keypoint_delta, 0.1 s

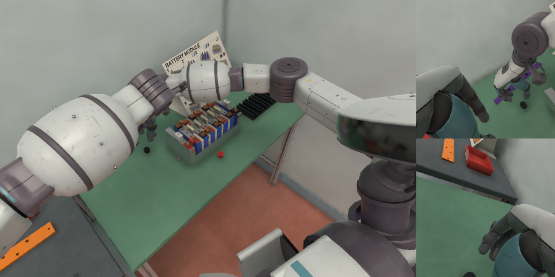R -288 751 668, 0 100 -1, -96 0 -27, 40, tips 21 28 153, 33 88 155, 9 89 155. L -205 541 504, 0 100 1, 77 0 -64, 11, tips 22 -36 153, 23 -81 155, 9 -54 93. Base. Camera 850, -1 75 66, 100 2 0

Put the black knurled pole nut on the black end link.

R501531500502500501493500499t500500501i500500500m500500500 L500500500504501497497501503t500500500i500500500m500500500 B500500500
